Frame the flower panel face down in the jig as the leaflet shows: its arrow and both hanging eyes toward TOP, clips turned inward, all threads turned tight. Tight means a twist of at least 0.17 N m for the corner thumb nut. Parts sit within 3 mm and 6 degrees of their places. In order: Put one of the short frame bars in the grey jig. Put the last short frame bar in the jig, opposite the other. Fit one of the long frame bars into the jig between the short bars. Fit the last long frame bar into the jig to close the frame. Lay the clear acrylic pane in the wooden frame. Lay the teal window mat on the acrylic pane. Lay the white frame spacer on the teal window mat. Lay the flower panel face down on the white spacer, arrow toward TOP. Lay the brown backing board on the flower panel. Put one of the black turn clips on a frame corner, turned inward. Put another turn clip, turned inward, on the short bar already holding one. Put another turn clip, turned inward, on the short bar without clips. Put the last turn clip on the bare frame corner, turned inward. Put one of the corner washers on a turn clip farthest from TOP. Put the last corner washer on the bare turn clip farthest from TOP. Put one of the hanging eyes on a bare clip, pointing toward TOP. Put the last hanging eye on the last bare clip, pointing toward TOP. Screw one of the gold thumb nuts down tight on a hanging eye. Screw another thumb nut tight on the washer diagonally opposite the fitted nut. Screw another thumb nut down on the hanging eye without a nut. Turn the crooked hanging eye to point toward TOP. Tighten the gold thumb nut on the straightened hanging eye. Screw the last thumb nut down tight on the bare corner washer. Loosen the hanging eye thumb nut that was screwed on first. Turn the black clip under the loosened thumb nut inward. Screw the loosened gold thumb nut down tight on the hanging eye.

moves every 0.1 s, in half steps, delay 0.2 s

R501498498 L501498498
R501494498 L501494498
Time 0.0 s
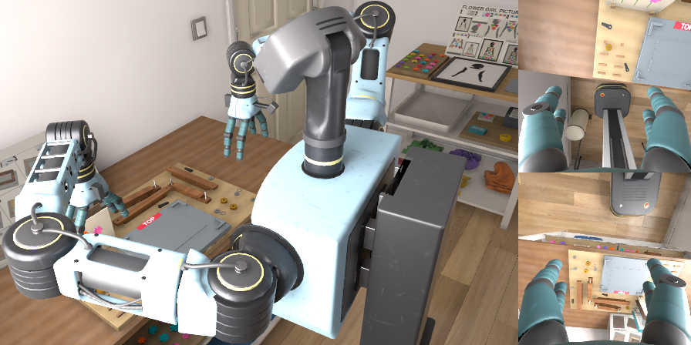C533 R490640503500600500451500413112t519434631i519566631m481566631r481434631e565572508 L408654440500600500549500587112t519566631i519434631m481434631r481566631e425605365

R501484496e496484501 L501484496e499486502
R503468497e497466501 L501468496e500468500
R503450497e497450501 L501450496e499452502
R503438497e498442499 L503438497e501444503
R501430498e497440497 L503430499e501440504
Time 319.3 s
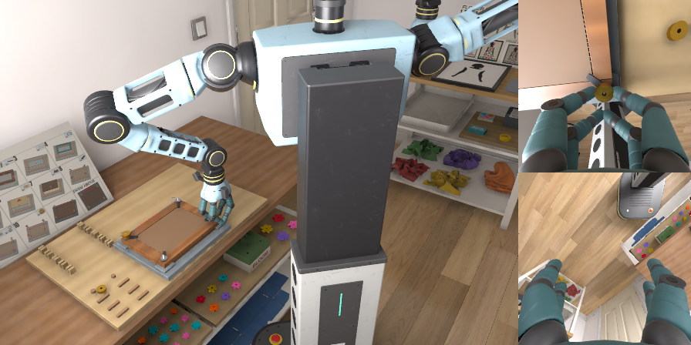C533 R619619578500600500401500486112t519434631i519566631m481566631r481434631e658557512 L465707510500600500569500572017t519516630i519483630m481493630r481504630e414606475

L500500500500486500500t500499500i500501500m500501500r500499500
L503498505500452500500t500502500i500498500m500498500r500502500
L507498511500414500500t500504500i500496500m500496500r500504500
L508500515500384500500t500507500i500493500m500488500r500511500
L504500518500370500500t500507500i500492500m500488500r500515500e517528474
L500500519500366500500t500503500i500495500m500490500r500513500e519528468
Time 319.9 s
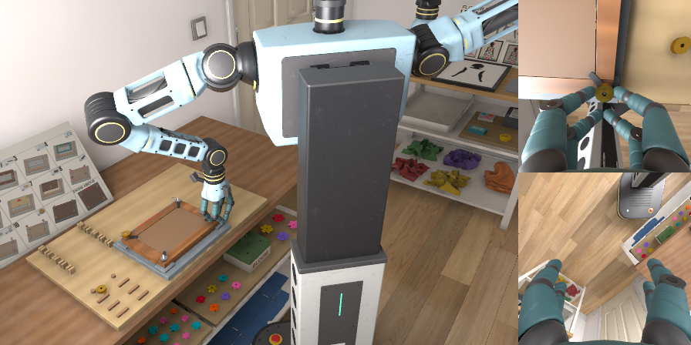C533 R619619577500600500401500486112t519434631i519566631m481566631r481434631e658557512 L465706511500600500550500587023t519519631i519480631m481491630r481506630e415607474

L496500520500366500500t500499500i500501500m500494500r500509500e522528465
L492500516500366500500i500504500e525526462
L489498515500366500500e529526457
L485498514500364500500i500502500
L482500511500364500500
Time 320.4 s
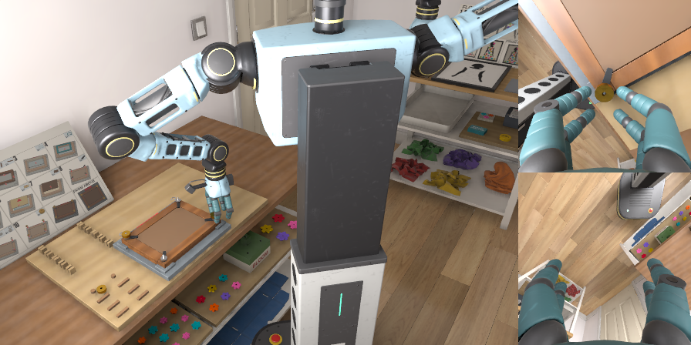C533 R619619577500600500401500486112t519434631i519566631m481566631r481434631e658557512 L465707515500600500454501589032t519523631i519475631m481478630r481522631e419613468

L481500506499366502500e552534439
L478500503499366502500m500500501e564538435
L480500497499366502500e575538432
L479500493501366503500e583536435
L480500489501366503500e592536438
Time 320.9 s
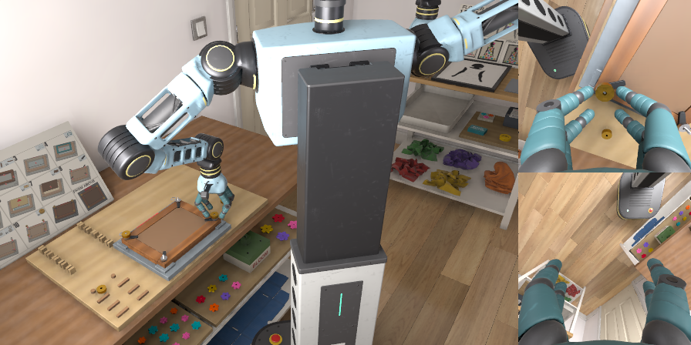C533 R619619577500600500401500486112t519434631i519566631m481566631r481434631e658557512 L461706518501600500400501496029t519523631i519477631m481477631r481523631e432621453

L482500485499366502500t500496501i500504501m500505500r500496501e601536443
L487498483500366500500
L489498482499366502500t500495500i500505500m500506500r500496500
L494500479499366502500t500494500i500506500m500505500r500494500
L497500478499366502500t500499500i500501500m500505500r500494500
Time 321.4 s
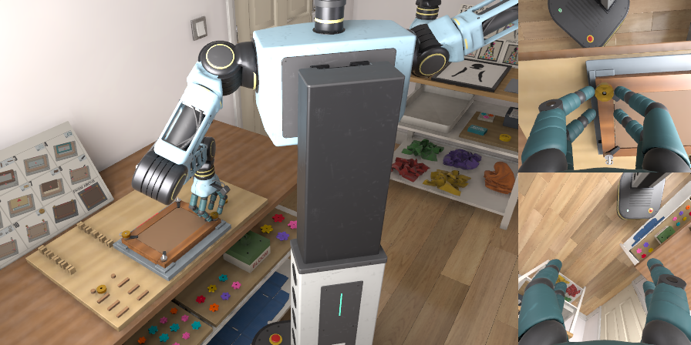C533 R619619577500600500401500486112t519434631i519566631m481566631r481434631e658557512 L457706515501600500443500418024t519520631i519480631m481480631r481520631e449627443

L501500477499366502500m500505500r500495500
L505500478499366502500t500500499m500505500r500495500
L510500482499366502500i500501499m500505500r500494500
L513500485499372502500m500505500
L511500491499410502500m500505500r500494500
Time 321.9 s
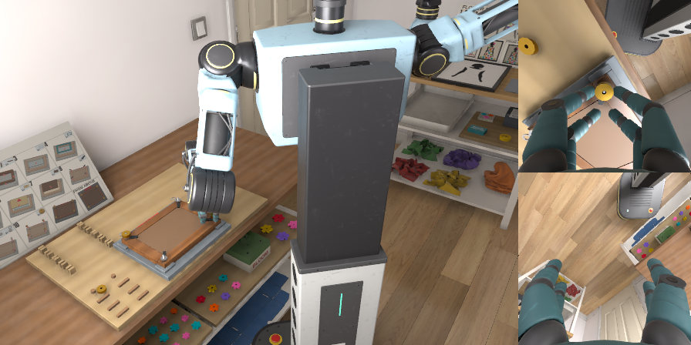C533 R619619577500600500401500486112t519434631i519566631m481566631r481434631e658557512 L457706511501600500540499408023t519519632i519480632m481488631r481513631e476633439

L506500496m500505500r500494500
Lt500496499i500508498m500505498r500494498
Lt500490496i500518493m500514492r500486492
Lt500484493i500526488m500522486r500479486
Lt500483493i500526488m500522486r500478486
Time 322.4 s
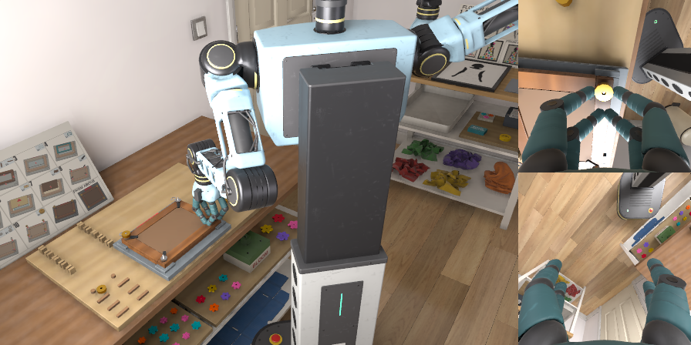C533 R619619578500600500401500486112t519434631i519566631m481566631r481434631e658557512 L459706509500600499585500447021t519518631i519480631m481493632r481507632e493634443

Li500526488m500522486
hold
L497498501
hold
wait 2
L494500506502544501500
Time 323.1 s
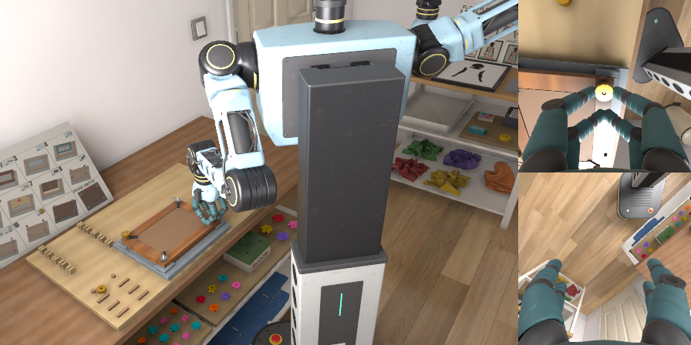C533 R619619577500600500401500486112t519434631i519566631m481566631r481434631e658557512 L459706509500600499585500447017t519516630i519483631m481495630r481505630e493634443

L488500511502590501500
L486500516501626498500
L487500519499634497500
L493500521499636497500
L497498522501636498500
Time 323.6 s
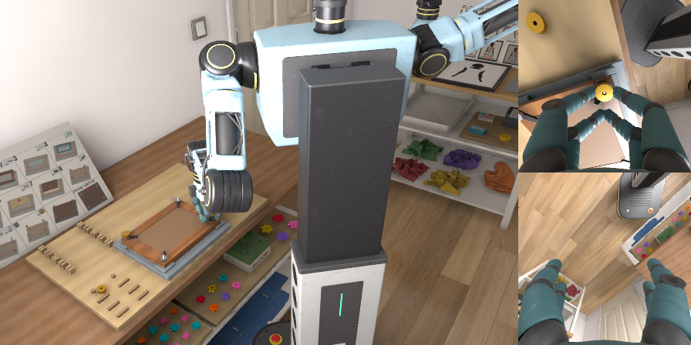C533 R619619577500600500401500486112t519434631i519566631m481566631r481434631e658557512 L457706511499600500547500412017t519516630i519483631m481495630r481505630e481633440

L503498522501638498500e378474518
L506498519501638498500
L511500518501636498500
L514500515501636498500
L517500512500634500500
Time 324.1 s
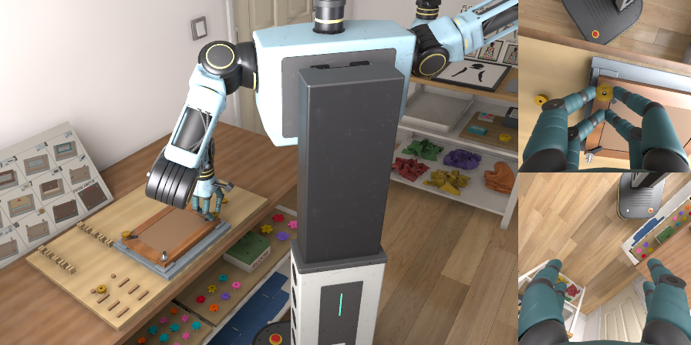C533 R619619577500600500401500486112t519434631i519566631m481566631r481434631e658557512 L457706515499600500448500415017t519516630i519483631m481495630r481505630e453629442

L521498507500636500500
L522498503498634499500e420464564
L522498499499634497500e430464563
L521498494499634497500e441464563
L520498490501636498500e448464561
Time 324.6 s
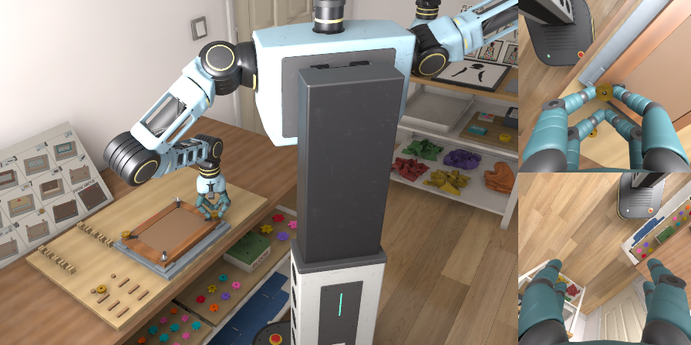C533 R619619578500600500401500486112t519434631i519566631m481566631r481434631e658557512 L462706518499600500401499511017t519516630i519483631m481495630r481505630e428619457

L518498485500636500500e456466557
L515500482500636500500e465470549
L511500480498636499500e470472545
L505498478498636499500e475472536
L501498477498634499500
